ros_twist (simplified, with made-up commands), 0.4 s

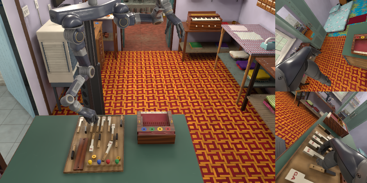R 286 -312 858, 5 5 -100, 72 69 7, 20, tips 15 30 124, 24 64 126, 6 64 125, -10 40 66, -21 39 59. L 483 304 1357, 0 0 -100, -100 0 0, 96, tips 15 12 123, 21 -106 124, 4 -106 125, -13 -107 122, -28 -104 102. Base. Camera 1282 -954 1890, -55 62 -56, 75 67 0

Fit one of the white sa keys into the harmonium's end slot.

right_twist: {linear: {x: 0.000, y: -0.001, z: -0.020}, angular: {x: 0.00, y: 0.00, z: 0.00}}
right_gripper: {position: 0.020}
right_thumb: {thumb_x: 0.000, thumb_y: 0.000, thumb_z: 0.000}
right_index: {index_x: 0.000, index_y: 0.000, index_z: 0.000}
right_middle: {middle_x: 0.000, middle_y: 0.000, middle_z: 0.000}
right_ring: {ring_x: 0.000, ring_y: 0.000, ring_z: 0.000}
right_little: {little_x: 0.000, little_y: 0.000, little_z: 0.000}
left_twist: {linear: {x: 0.000, y: 0.000, z: 0.000}, angular: {x: 0.00, y: 0.00, z: 0.00}}
left_gripper: {position: 0.096}
left_thumb: {thumb_x: 0.000, thumb_y: 0.000, thumb_z: 0.000}
left_index: {index_x: 0.000, index_y: 0.000, index_z: 0.000}
left_middle: {middle_x: 0.000, middle_y: 0.000, middle_z: 0.000}
left_ring: {ring_x: 0.000, ring_y: 0.000, ring_z: 0.000}
left_little: {little_x: 0.000, little_y: 0.000, little_z: 0.000}
cmd_vel: {linear: {x: 0.000, y: 0.000}, angular: {z: 0.000}}
